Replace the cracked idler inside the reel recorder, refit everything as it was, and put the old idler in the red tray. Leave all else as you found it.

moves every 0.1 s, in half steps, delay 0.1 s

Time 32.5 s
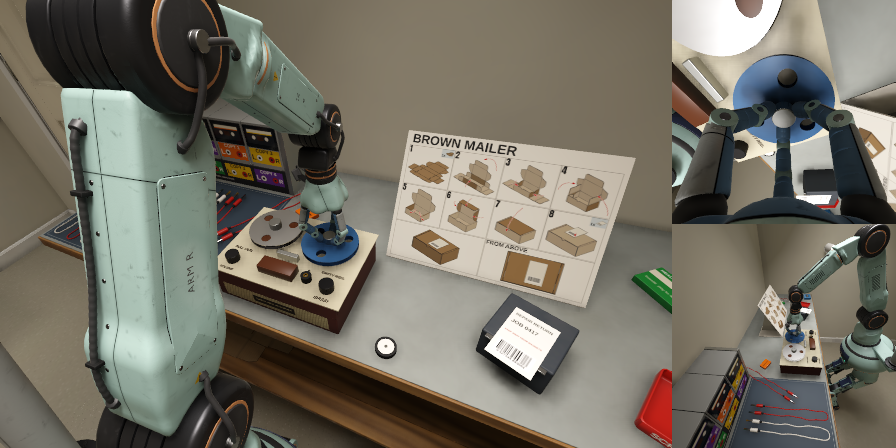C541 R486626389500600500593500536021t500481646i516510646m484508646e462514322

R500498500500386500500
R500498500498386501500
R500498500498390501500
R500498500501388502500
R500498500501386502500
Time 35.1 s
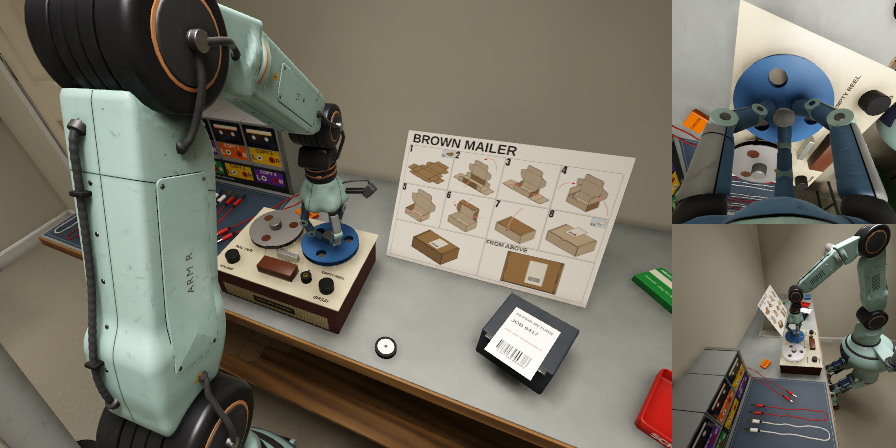C541 R486626389500600500438500422025t500479647i518509647m483511647e462514322

R500500500499568498500t500494499i505503499m495502499
R500500500499596498500i505503500m494502499
R500500500500606500500t500498500i503502500m496502500
R500500500500610500500
R500500500499612498500i500501500
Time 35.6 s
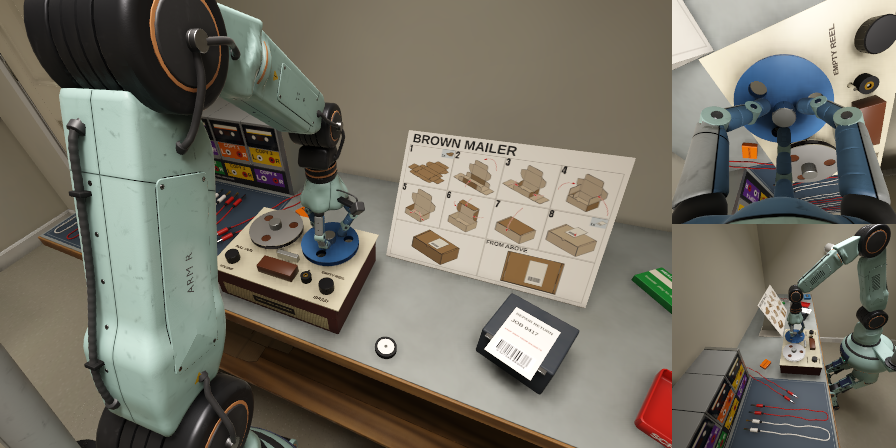C541 R486626389500600500400500494036t500474646i523512646m477513647e462514322

R500500500499614498500
R500500500500610500500m501500500
R500500500500610500500
R500500500499612498500
R500500500499612498500
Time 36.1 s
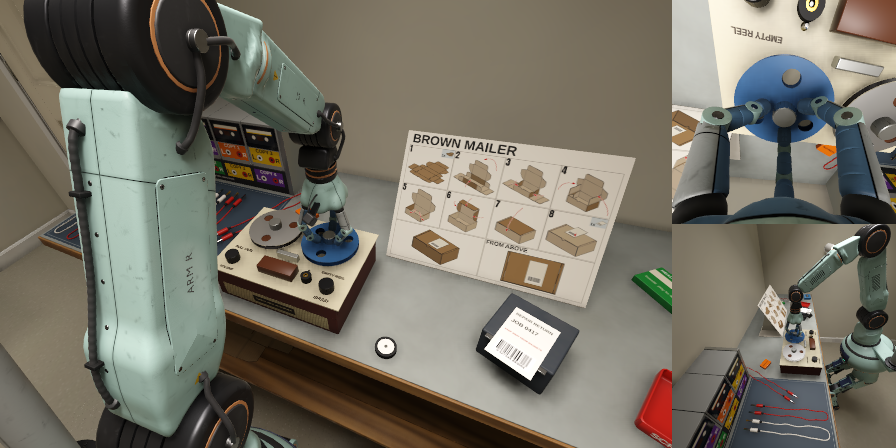C541 R486626389500600500446500584036t500474646i523513646m478513647e462514322

R500500500500612500500
R500500500500614500500
R500500500500612500500
R500500500499610498500
R500500500499612498500
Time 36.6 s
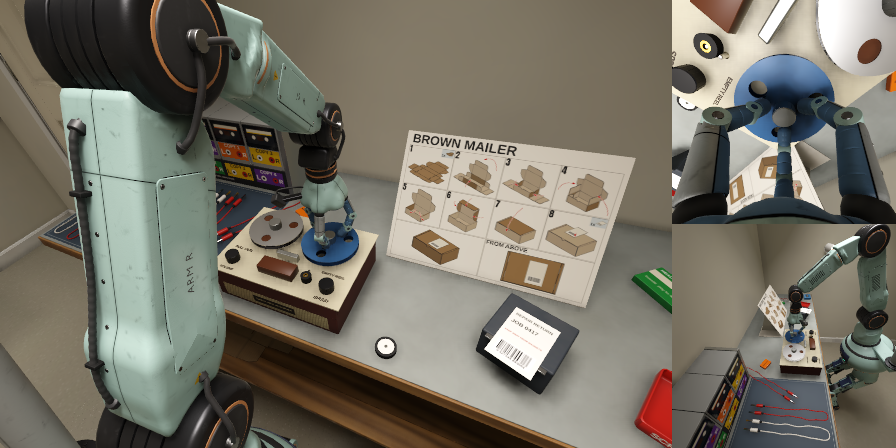C541 R486626389500600500546500589036t500474646i523513646m478513647e462514322

R500500500500610500500
R500500500500610500500
R500500500499612498500
R500500500499610498500
R500500500500612497500
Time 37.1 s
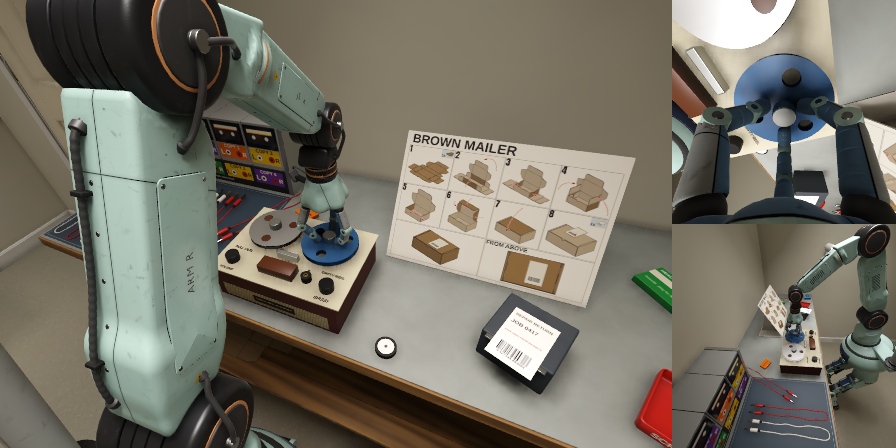C541 R486626389500600500600500505036t500474646i523513646m478513647e462514323

R500500500500614497500
R500500500500604500500
R500500500500564500500
R500500500500524500500
hold
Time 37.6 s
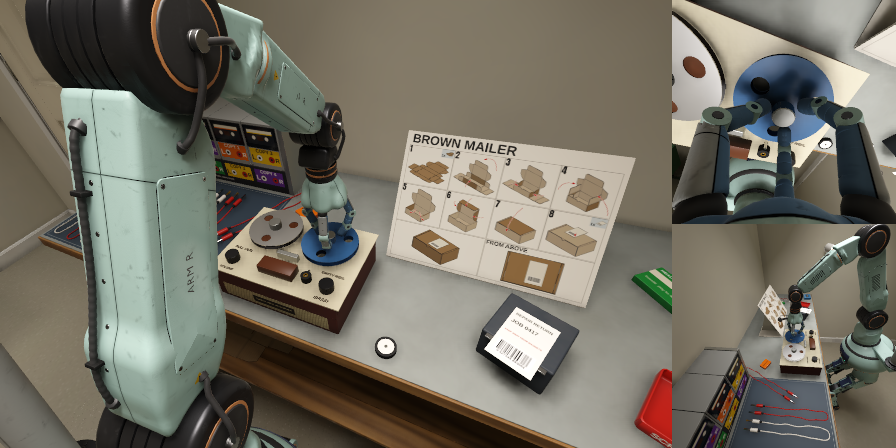C541 R486626389500600500579500439036t500474646i523513646m478513647e462514322

hold
R500500500500498500500t500504500i496498500m504497500
R500500500500496500500
R500500500500494500500t500504500i496498500m504497500
R500500500500490500500t500504500i496498500m505497500
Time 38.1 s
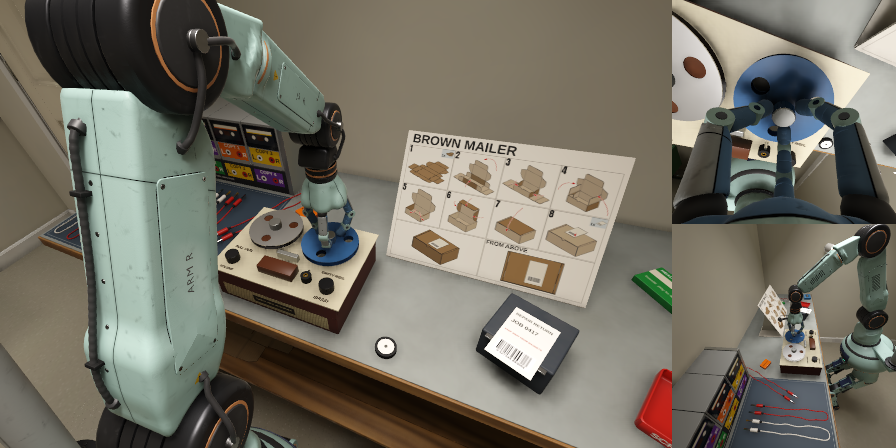C541 R486626389500600500580500440028t500478646i519511647m481511647e462514322

R500500500500480500500t500504500i496498500
R500500500500466500500t500499500i496497500m501500500
R500500500500436500500t500504498i495497498m506497497
R500500500501406502500t500513494i486491492m517491491
R500500500501392502500t500520491i478486486m524487485
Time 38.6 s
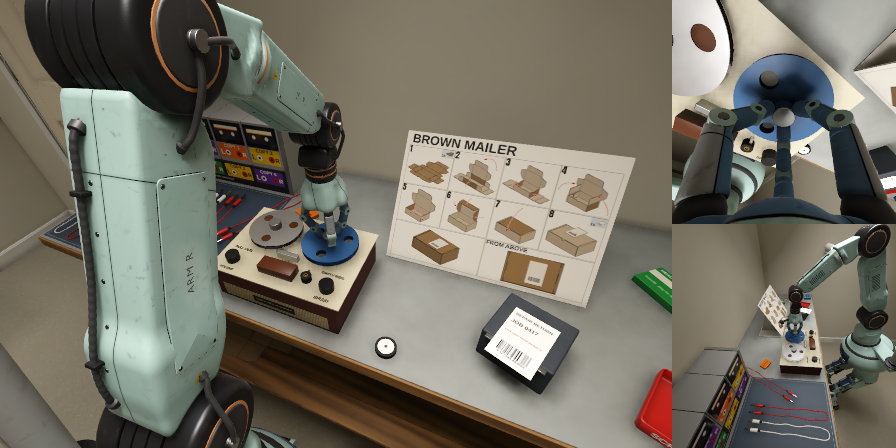C541 R486626389500600500599500484023t500480646i516511647m483509647e462514322

R500500500501386502500t500517492i480486487m522488487
R500500500500388500500t500519491i478485485m524487485
R500498500500388500500t500520490i476484483m526486483
R498498501500390500500t500520489
R500498500501386502500
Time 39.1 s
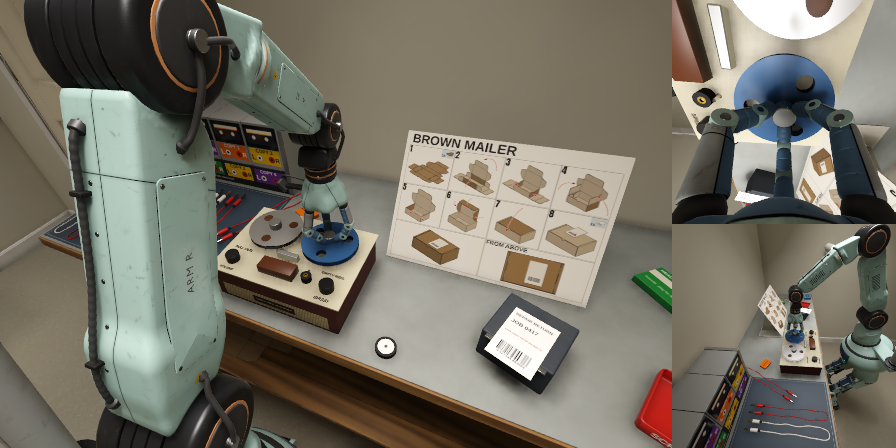C541 R486626389500600500563500578021t500481646i516510646m484509646e461514322

R500498500500388503500
R500498500500390500500
R500498500500388500500
R500498500501390502500
R500498500500388503500
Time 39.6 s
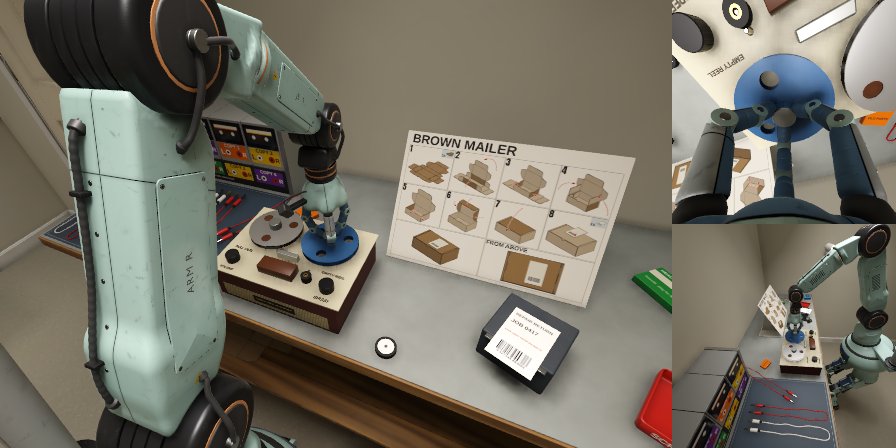C541 R486626389500600500464500593021t500481646i516510646m485509646e462514322

R500498500500388500500
R500498500500388500500
R499498498500388500500
R500498500501390502500i476483483
R500498500501388502500
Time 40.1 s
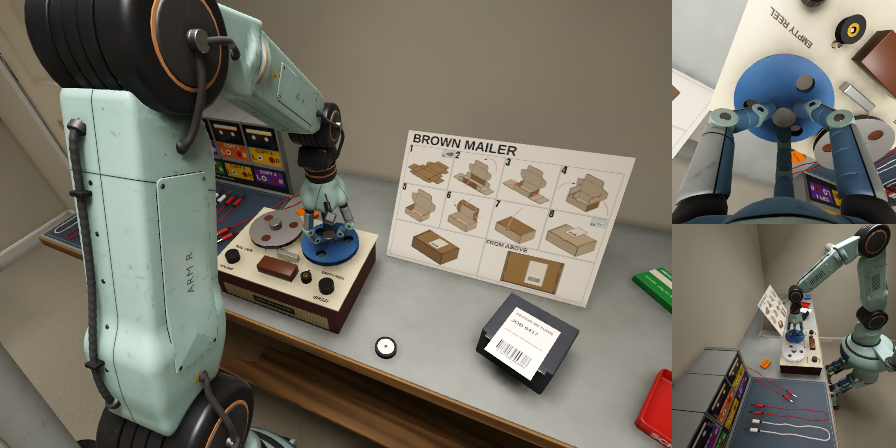C541 R486626389500600500401500516021t500481646i516510646m485509646e462514322

R500498500500386500500
R500498500500388500500
R502498499500386500500
R502498499500396500500
R500498500500434500500
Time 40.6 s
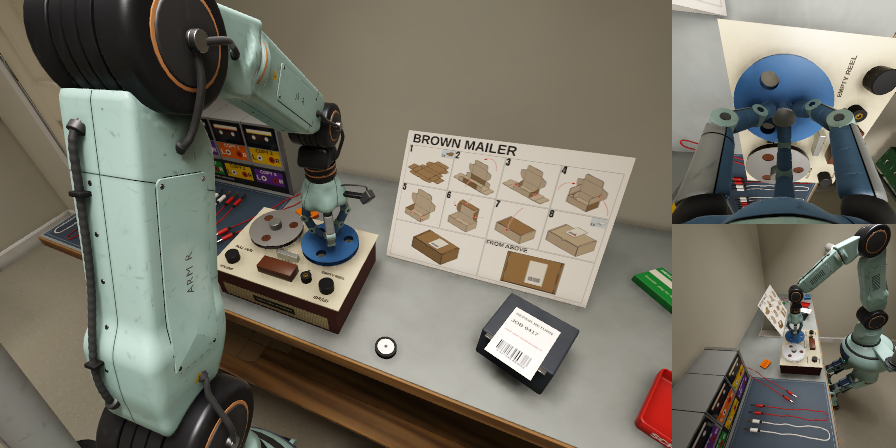C541 R486626389500600500436500423021t500481646i516510646m485509646e461514322

hold
Rt500517492i478485485m522487487
Rt500513494i482487489m517489490
Rt500510495i486490492m513492493
R502500499500504500500t500504499i495497498m505497498
R503500500500510500500t500499500i501501500m499501500
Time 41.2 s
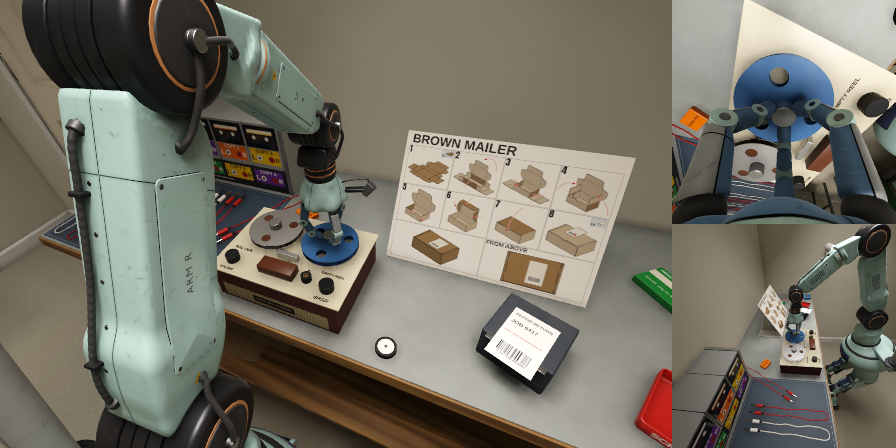C541 R486626389500600500443500418022t500480646i517510647m484510646e461514322

R501500502500520500500t500497500i502502500m498501500
R500500500500536500500t500496500i504502500m496502500
R500500500500568500500t500495500i505503500m495502500
R500500500500598500500t500497500i504502500m495502500
R500500500499612498500i502501500m497501500
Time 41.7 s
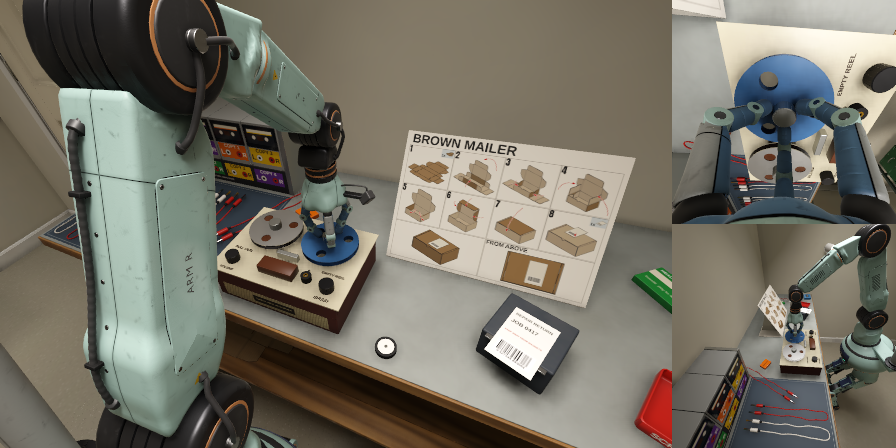C541 R486626389500600501410500456035t500475646i522513647m478513647e462514322

R500500500499614498500m499500500
R500500500500616500500
R500500500500616500500
R500500500500616500500t500499500
R500500500500614500500
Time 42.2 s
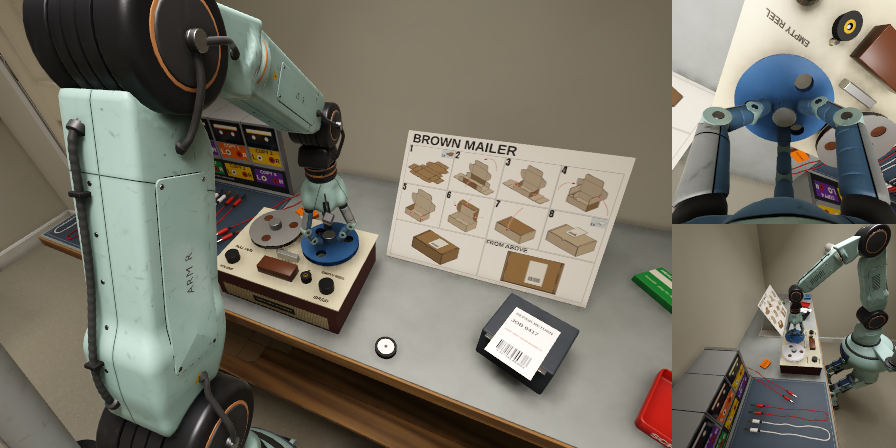C541 R486626389500600500419500558036t500474646i523513647m477513647e461514322

R500500500499616498500
R500500500499618498500
R500500500500616500500
R500500500500614500500
R500500500500614500500
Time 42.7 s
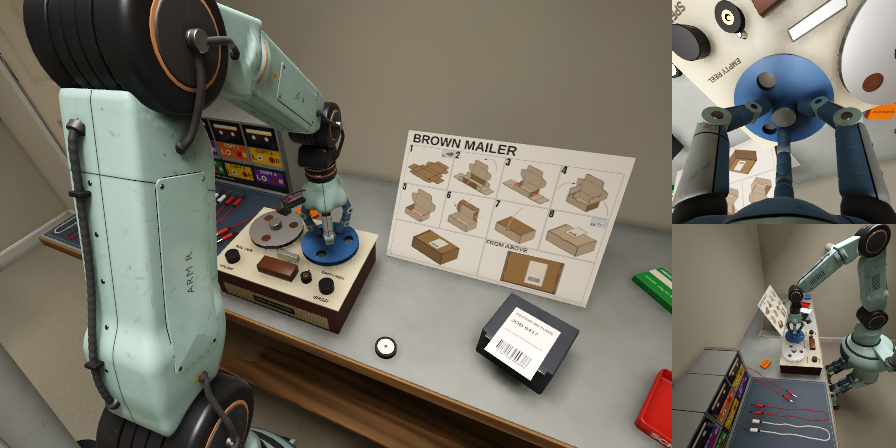C541 R486625389500600500513500599036t500474646i523513647m477513647e461514322

R500500500500616500500
R500500500500614500500
R500500500499614498500
R500500500499618498500
R500500500500616500500
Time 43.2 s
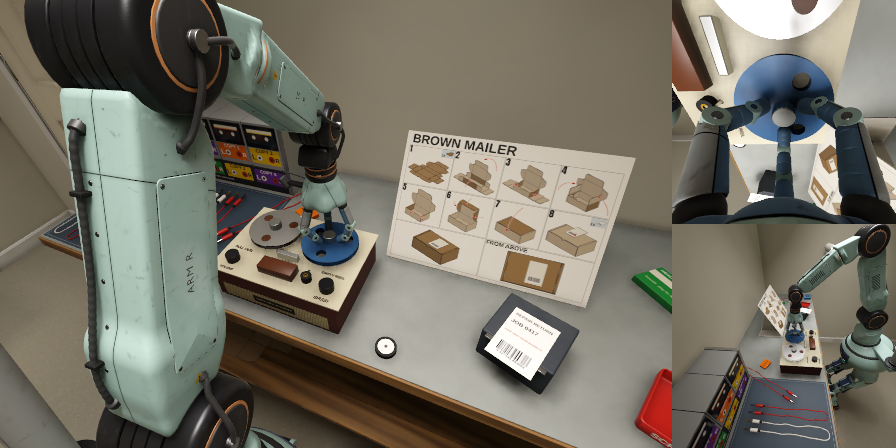C541 R486626389500600500594500535036t500474646i523513647m477513647e462514322

R500500500500614500500
R500500500499616498500
R500500500499616498500
R500500500500614497500
R499500498500616497500
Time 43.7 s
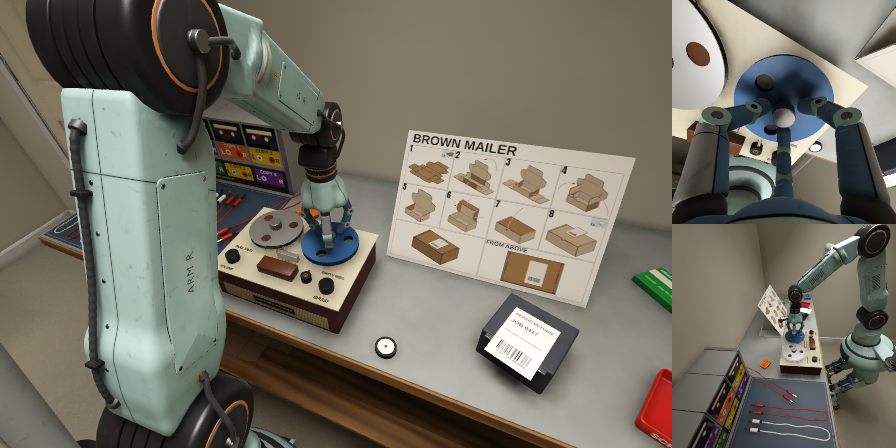C541 R486626389500600500575500433036t500474646i523513647m477513647e462514322

R499500498500614500500
R500500500500616500500
R501500502500608500500
R500500500499564498500
R500500500499524498500
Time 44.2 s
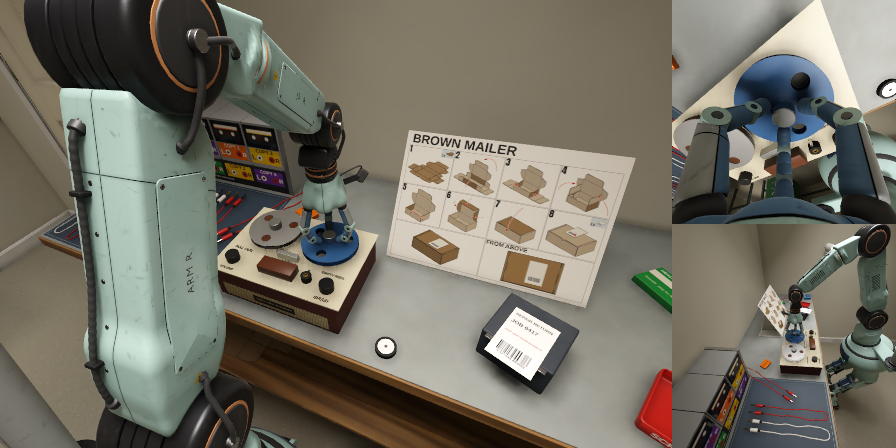C541 R486626389500600500491500400036t500474646i523513647m477513647e462514322

R500500500500504500500
R500500500
Rt500504500i495497500m505497500
R500500500500498500500
R500500500500496500500t500504500i495497500
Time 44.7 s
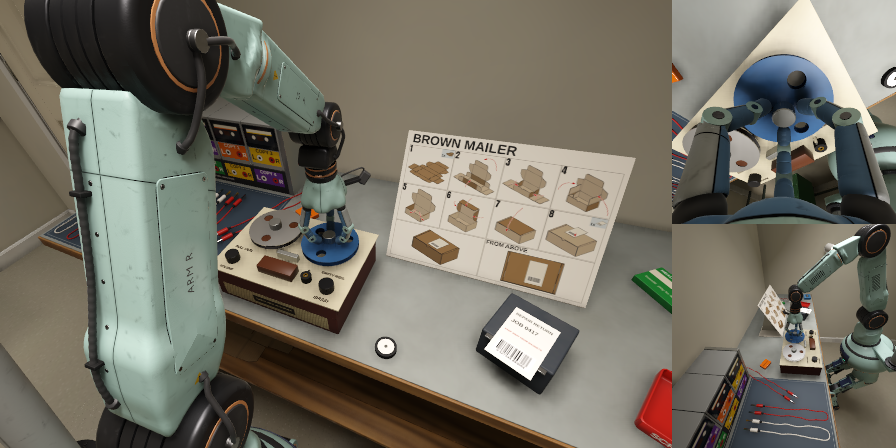C541 R486626389500600500490500400030t500477646i519511647m480511647e462514322

R500500500500492500500t500504500i495497500m505497500
R500500500500490500500t500504501i495497500m505497500
R500500500500482500500t500504500i499500499m500500499
R500500500500466500500t500507496i489494494m511495494
R500502500500434500500t500514492i480488487m521489487
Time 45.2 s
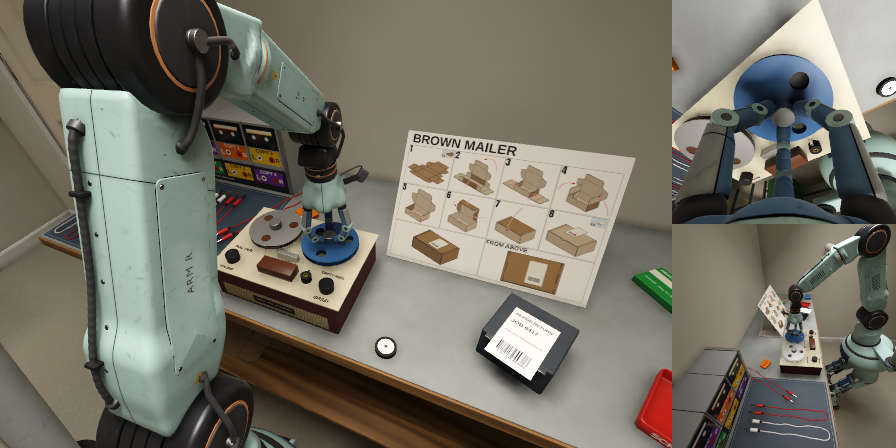C541 R486625389500600500506500400024t500480647i516511647m482510647e462514322

R500500500501402502500t500520489i473483482m528485482
R500498500501388502500
R500498500501384502500
R500498500500384500500i475485483m527487483
R500498500500384500500
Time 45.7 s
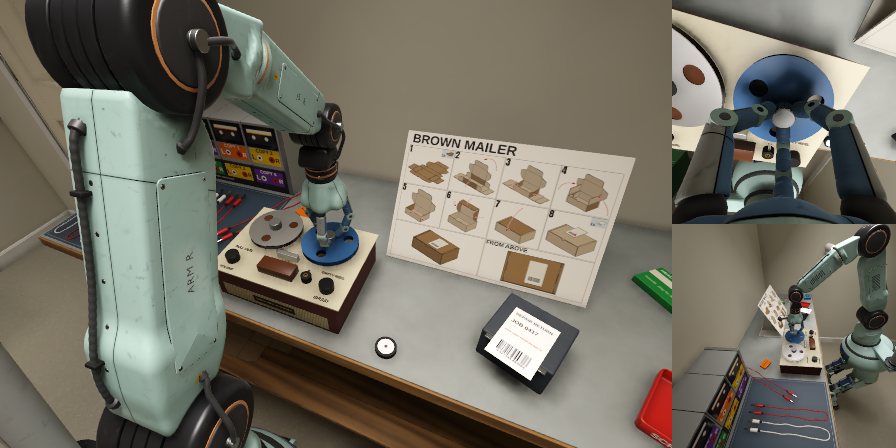C541 R486626389500600500587500451021t500481646i515509646m483508646e462514322

R500498500501384502500
R500498500501386502500
R500498500500384500500
R500498500500384500500
R500498500498382501500
